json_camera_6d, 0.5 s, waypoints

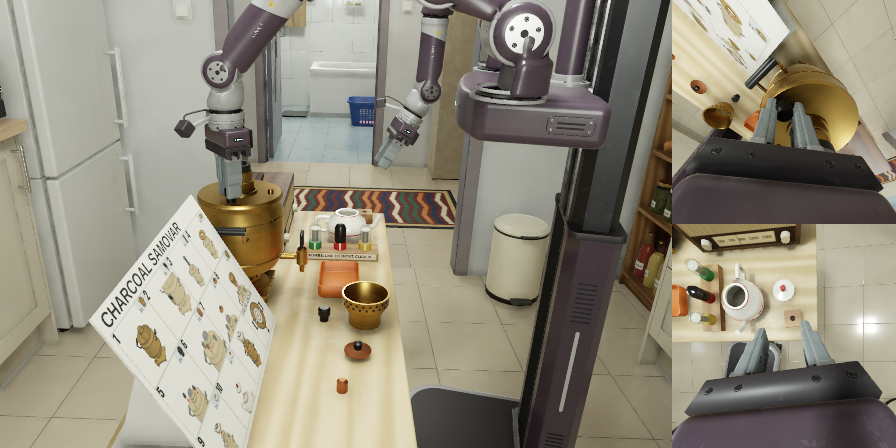R 128 -174 1527, -51 81 28, -11 -39 92, 46. L -204 -67 1066, -1 92 38, -58 -32 75, 23. Base. Camera 608, 2 -92 -38
{"right": {"position": [0.128, -0.174, 1.527], "rotation": [-0.852, -0.438, -0.288, -0.111, -0.386, 0.916], "gripper": 0.046}, "left": {"position": [-0.204, -0.067, 1.066], "rotation": [-0.812, 0.212, -0.544, -0.584, -0.318, 0.747], "gripper": 0.023}, "base": [0.000, 0.000, 0.000]}

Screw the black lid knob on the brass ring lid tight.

{"right": {"position": [0.128, -0.174, 1.527], "rotation": [-0.851, -0.438, -0.288, -0.111, -0.386, 0.916], "gripper": 0.046}, "left": {"position": [-0.204, -0.066, 1.066], "rotation": [-0.989, 0.043, -0.140, -0.146, -0.381, 0.913], "gripper": 0.018}, "base": [0.000, 0.000, 0.000]}
